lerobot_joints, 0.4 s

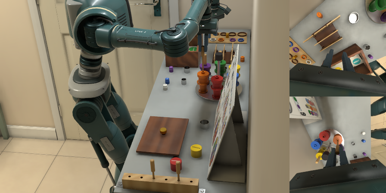R joints 90 30 -80 99 -88 101 -7, 448 -98 216, -2 -1 -100, -97 23 1, 12. L joints 91 39 -95 86 -89 86 -9, 520 206 141, 0 0 -100, -83 -55 0, 29. Torso joints 454. Base. Camera 284 -1763 1009, -5 86 -52, 100 1 -8
{"right_j1.pos": 90.1, "right_j2.pos": 29.8, "right_j3.pos": -80.2, "right_j4.pos": 99.2, "right_j5.pos": -87.8, "right_j6.pos": 100.7, "right_j7.pos": -7.0, "right_grip.pos": 11, "left_j1.pos": 90.9, "left_j2.pos": 39.4, "left_j3.pos": -94.9, "left_j4.pos": 86.4, "left_j5.pos": -88.9, "left_j6.pos": 86.0, "left_j7.pos": -9.4, "left_grip.pos": 26, "t1.pos": 453.7, "forward.pos": 0.0, "left.pos": 0.0, "turn_left.pos": 0.0}

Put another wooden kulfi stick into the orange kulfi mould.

{"right_j1.pos": 86.9, "right_j2.pos": 30.0, "right_j3.pos": -82.3, "right_j4.pos": 100.1, "right_j5.pos": -91.5, "right_j6.pos": 97.6, "right_j7.pos": -6.8, "right_grip.pos": 0, "left_j1.pos": 90.9, "left_j2.pos": 39.4, "left_j3.pos": -94.9, "left_j4.pos": 86.4, "left_j5.pos": -88.9, "left_j6.pos": 86.0, "left_j7.pos": -9.4, "left_grip.pos": 26, "t1.pos": 453.6, "forward.pos": -0.1, "left.pos": -0.2, "turn_left.pos": 0.0}
